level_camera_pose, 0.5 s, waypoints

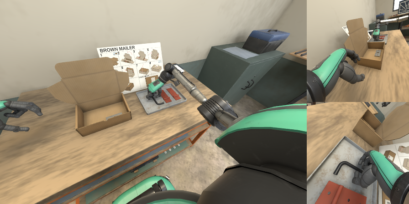R 34 492 492, 0 100 1, -91 1 -41, 13, tips 18 27 106, 17 67 108, 6 44 74, -10 40 66, -21 39 59. L -444 362 214, 54 83 11, -35 34 -88, 48, tips 15 -15 124, 24 -78 125, 6 -78 125, -9 -40 66, -21 -39 59. Base. Head -28 40. Camera 504, 5 73 68, 100 -6 0
R509623373500600501409501459013t500500500i500500500m500500500r500500500l500500500 L389591304554583511465534412048t500500500i500500500m500500500r500500500l500500500 B500500500 E500500

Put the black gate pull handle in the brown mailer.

R508627373i501500500 L389591304554584511465534412048i500499500 E501500
